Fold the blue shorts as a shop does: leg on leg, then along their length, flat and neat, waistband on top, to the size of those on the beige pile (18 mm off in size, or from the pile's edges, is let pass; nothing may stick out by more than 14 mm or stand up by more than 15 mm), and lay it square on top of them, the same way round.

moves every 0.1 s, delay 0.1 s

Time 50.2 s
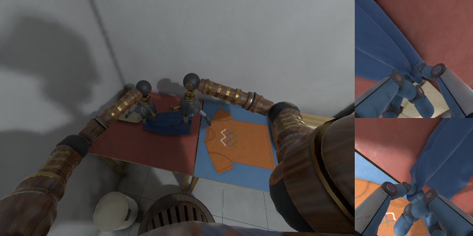C555 R516684378498600491531509595001t500492677i474500613m503513679r364500662e611619337 L449702388489599492490491401003t500510679i474500613m501488679r361500661e397632307

R502514513500503499500 L501505505500497501500
R502514514500504499500 L501506505501497501500
R503515515500504500500e493501504 L501507505501497501500
R504516516500504500500 L501506506500497502500
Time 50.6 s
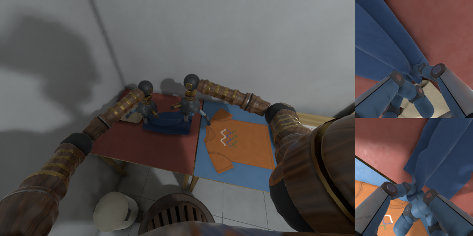C555 R518691384499599489536511593001t500492677i474500613m503513679r364500662e608621337 L449705391488599492494491401003t500510679i474500613m501488679r361500661e401632309

R504516516500504500500 L500506506500497502500
R503516515499504500500 L501507506500498501500
R503515515499504499500 L501507505500497501500
R502514515500504499500 L501506505500497501500
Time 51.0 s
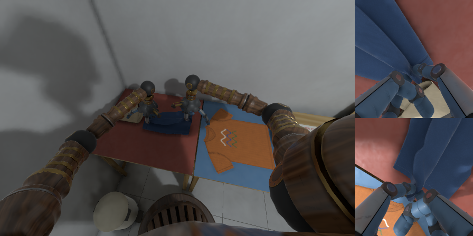C555 R520698391498599487542512590001t500492677i474500613m503513679r364500662e605622338 L450708394486599491498490400003t500510679i474500613m501488679r361500661e405631311

R502514514500504500500 L501505505500498501500
R503513512500503500500 L501505505500498501500
R503512511501503500500e491500505 L501504504501498501500
R502510510501503500500 L500503503501498501500
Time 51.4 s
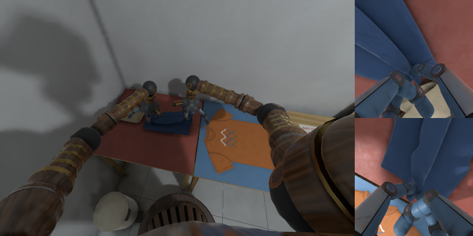C555 R521705398498599486547514587001t500492677i474500613m503513679r364500662e601623339 L450711397485598489502490401003t500510679i474500613m502488679r361500661e409630314

R501507508500502500500 L500503502500498501500
R500504504
hold
L499499499
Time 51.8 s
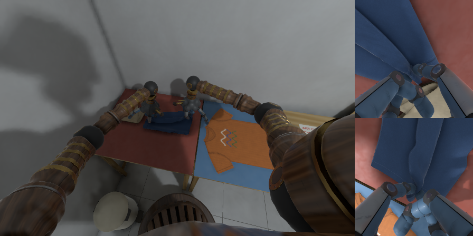C555 R522709402497599486549514586001t500492677i474500613m503513679r364500662e599623340 L451713398484598489505490401003t500510679i474500613m502488679r361500661e411629315

hold
hold
hold
R501499501 L500499500
R501500503 L500500501
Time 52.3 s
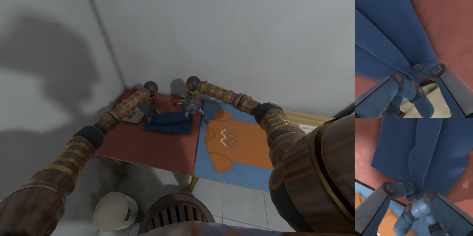C555 R522709402497599486549514586001t500492677i474500613m503513679r364500662e599624340 L451713398484598489505490401003t500510679i474500613m502488679r361500661e411629315

R501502504 L500501502
R501504504 L500502502
R501505504 L500503502
R501507503 L500503501
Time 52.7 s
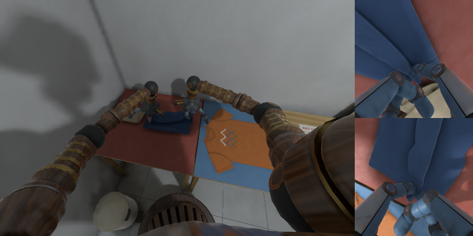C555 R522711404497599486549514586001t500492677i474500613m503513679r364500662e598624341 L451714399484598489505490401003t500510679i474500613m502488679r361500661e413628316

R501508503 L500503501
R500507502 L500503501
L499502500
R499500499
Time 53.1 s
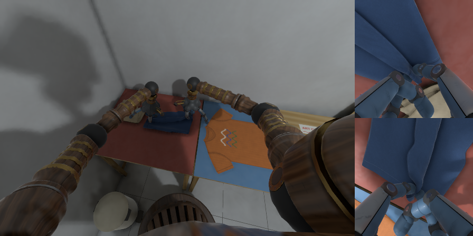C555 R523714405497599486549514586001t500492677i474500613m503513679r364500662e596625341 L451715401484598489505490401003t500510679i474500613m502488679r361500661e415628317

L499499498
hold
R500499499
hold
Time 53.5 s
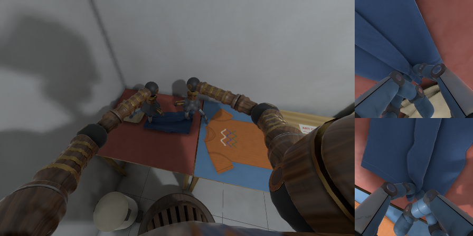C555 R523715406497599486549514586001t500492677i474500613m503513679r364500662e596625341 L451716401484598489505490401003t500510679i474500613m502488679r361500661e415628317

hold
R501499499
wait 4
R500499500
R501500501
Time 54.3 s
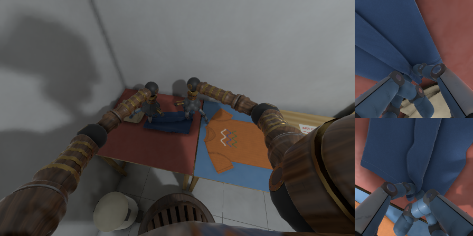C555 R523715406497599486549514586001t500492677i474500613m503513679r364500662e596625341 L451716401484598489505490401003t500510679i474500613m502488679r361500661e415628317

R501500502
R501500502
R501499501
hold
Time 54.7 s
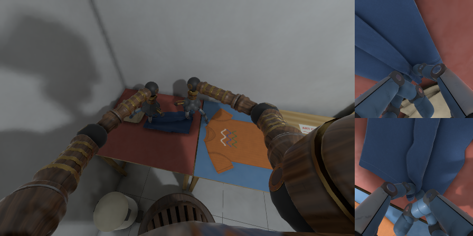C555 R524715407497599486549514586001t500492677i474500613m503513679r364500662e596625341 L451716401484598489505490401003t500510679i474500613m502488679r361500661e415628317

hold
hold
Rt500486503m497507501
hold
R500499499t500486502m497507500
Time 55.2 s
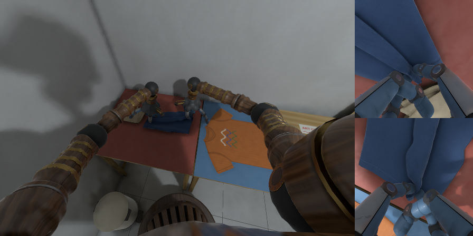C555 R524715407497599486549514586004t500490678i474500613m503513678r364500662e596625341 L451716401484598489505490401003t500510679i474500613m502488679r361500661e415628317

Rt500492500m499507500
Rt500498498m500507500
Rt500502497m500507500
Rm500507500
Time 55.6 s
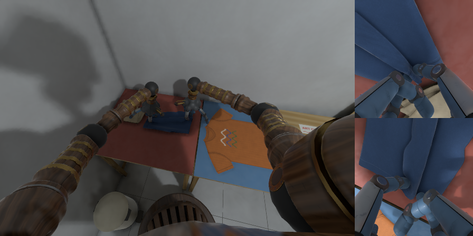C555 R524715407497599486549514586027t500476679i474500613m500522678r364500662e596625341 L451716401484598489505490401003t500510679i474500613m502488679r361500661e415628317

Rm500507500
Rm500507499
Rt500499500m500507499
Rm500509500
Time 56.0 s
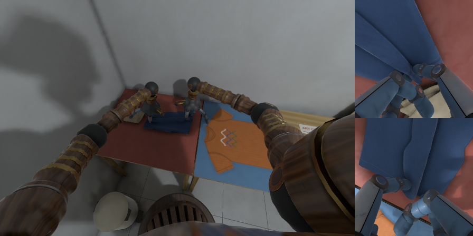C555 R524715407497599486549514586032t500478677i474500613m500530678r364500662e596625341 L451716401484598489505490401003t500510679i474500613m502488679r361500661e415628317

Rm500511501
Rm500511501 Lt500509502m498493501
Rm500509501 Lt500514503
Lt500514503m499493501
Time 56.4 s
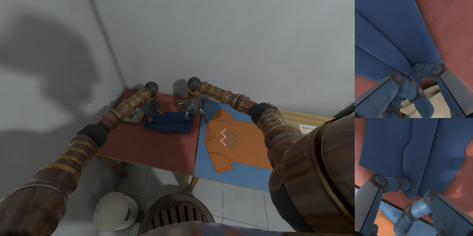C555 R524715407497599486549514586045t500477677i474500613m500542678r364500662e596625341 L451716401484598489505490401005t500511679i474500613m501487679r361500661e415628317

Lt500510501m500493501
Lt500504499m500493500
Lt500500498m500493500
Lt500497497m500493500
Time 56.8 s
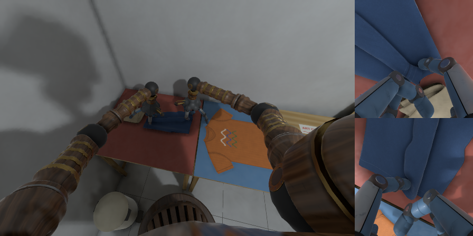C555 R524715407497599486549514586050t500477677i474500613m500547679r364500662e596625341 L451716401484598489505490401029t500526681i474500613m500478680r361500661e415628317

Lt500496497m500493500
Lm500493500
Lm500493499
Lm500493499
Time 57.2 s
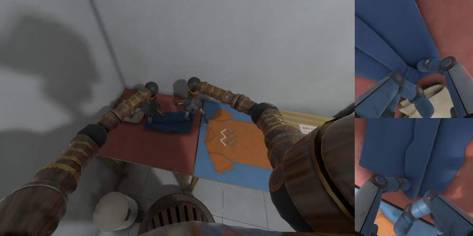C555 R524715407497599486549514586050t500477677i474500613m500547679r364500662e596625341 L451716401484598489505490401033t500522678i474500613m500469679r361500661e415628317

Lm500493499
Lm500491500
Lm500490501
hold
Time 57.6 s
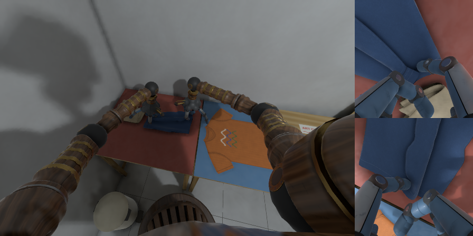C555 R524715407497599486549514586050t500477677i474500613m500547679r364500662e596625341 L451716401484598489505490401042t500522677i474500613m500461678r361500661e415628317

Lm500495500
hold
hold
hold
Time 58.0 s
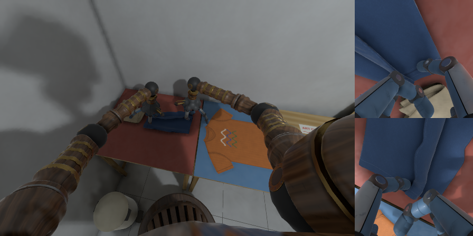C555 R524715407497599486549514586050t500477677i474500613m500547679r364500662e596625341 L451716401484598489505490401049t500522677i474500613m500453679r361500661e415628317

hold
hold
hold
hold
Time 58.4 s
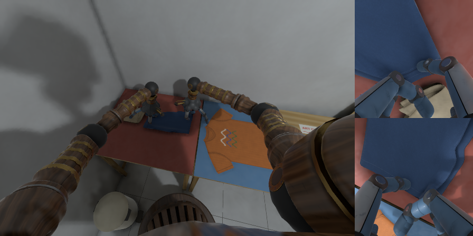C555 R524715407497599486549514586050t500477677i474500613m500547679r364500662e596625341 L451716401484598489505490401050t500522677i474500613m500453679r361500661e415628317

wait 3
R500495501 L500495501
R500492503 L500492502
R501490503 L500490503
R501490503 L501491503
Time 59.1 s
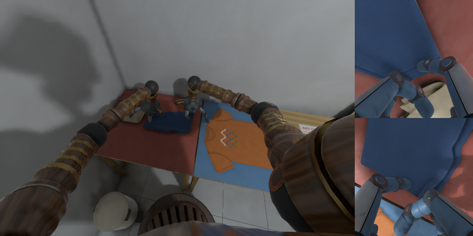C555 R524713408497599486549514586050t500477677i474500613m500547679r364500662e596624341 L451714402484598489505490401050t500522677i474500613m500453679r361500661e415627317

R500490503e497492507 L501490503
R500490503 L500490503
R499488502501497500500 L499487501501497499500e498493504
R498485500502493500500 L500485499502494498500e494495501
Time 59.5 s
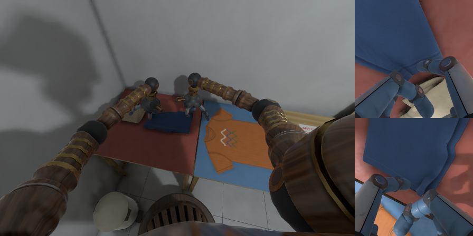C555 R524709410497599486549513586050t500477677i474500613m500547679r364500662e596621343 L452709403484598489506490401050t500522677i474500613m500453679r361500661e415625319

R498481499503490500500 L500481498503492498500e492498499
R498479500503488500500 L501479497503490498500
R498478500502488501500 L500478497503489498500
R498478500502488501500 L501478498503490497500
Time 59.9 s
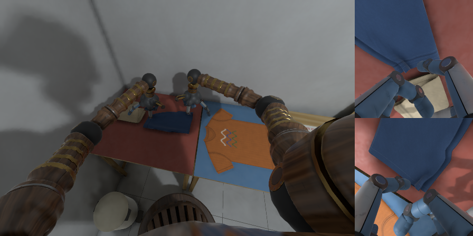C555 R524701410499599490534510593050t500477677i474500613m500547679r364500662e599617344 L452701403488599492519494402050t500522677i474500613m500453679r361500661e410625318

R498481500502490501500 L500481498503492498500
R498485499502492500500 L500485498502493498500
R499491499501495500500 L500491499501496499500
L499496499
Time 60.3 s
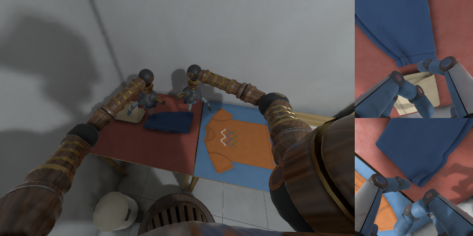C555 R523694411499600493521507598050t500477677i474500613m500547679r364500662e601614345 L453694403492600495530497405050t500522677i474500613m500453679r361500661e407626316

hold
R499499499
hold
hold
hold
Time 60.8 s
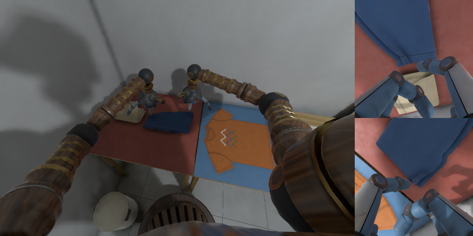C555 R523693411499600493520507598050t500477677i474500613m500547679r364500662e601613345 L453694403492600495530497405050t500522677i474500613m500453679r361500661e407626316

R499498498
hold
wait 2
R500504499501501500500 L499504500500502500500
R500510500e496502501 L498510501501505501500
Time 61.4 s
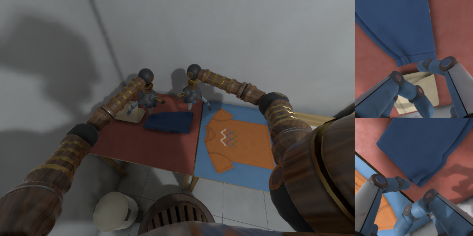C555 R523693411499600493520507598050t500477677i474500613m500547679r364500662e601613345 L453694403492600495530497405050t500522677i474500613m500453679r361500661e407626316

R501514500501502499500 L497514501501507501500
R501515500502502499500 L497516502501507501500
R501517499502502500500 L497518503501508502500
R502518500502502500500 L497519502502509502500e505499502
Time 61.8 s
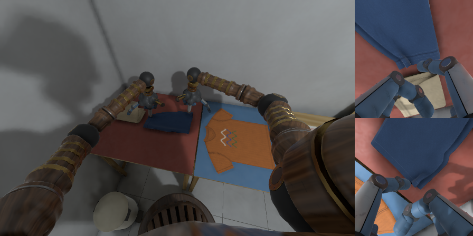C555 R524699411499600494523506597050t500477677i474500613m500547679r364500662e600615344 L452700404490599496522498402050t500522677i474500613m500453679r361500661e408627315

R502519500503502499500 L497520502502509501500e503499501
R501519499503502499500 L496519503502509501500
R501518499502503500500 L496518503502509502500
R502516500 L497517502502508502500
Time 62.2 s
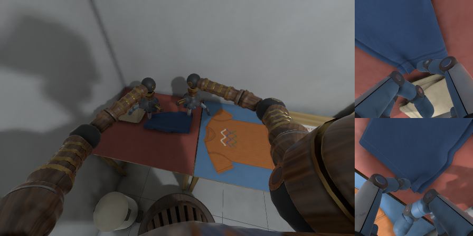C555 R524708412500600498526502597050t500477677i474500613m500547679r364500662e600620342 L451709406487599500508501400050t500522677i474500613m500453679r361500661e409627315

R502513500502502499500 L498514501501507501500
R500511499e495502501 L498511501501505501500
R500506499 L498505500
L498501499500501500500
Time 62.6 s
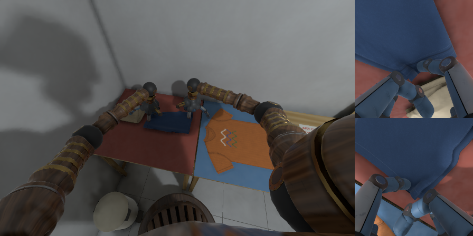C555 R525715412501600499529501596050t500477677i474500613m500547679r364500662e598622341 L450716408485599503497502400050t500522677i474500613m500453679r361500661e410629315

hold
hold
hold
hold
R497499499 L503500499
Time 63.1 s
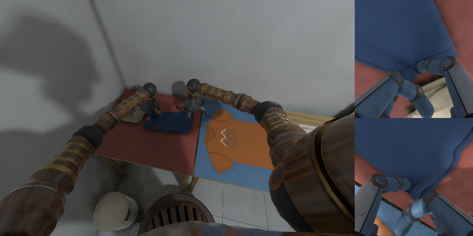C555 R525715412501600500529500596050t500477677i474500613m500547679r364500662e599622341 L449716408485599503496502400050t500522677i474500613m500453679r361500661e411629315

R496500499 L505500498
R497500499
L501499499
hold
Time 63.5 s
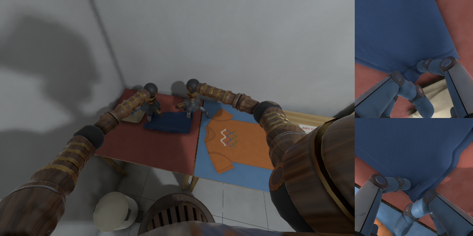C555 R524716412501600499529500596050t500477677i474500613m500547679r364500662e598622341 L451717408485599503496502400050t500522677i474500613m500453679r361500661e411629315

hold
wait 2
Rt500510500m500493501
hold
Rt500507500m500493501
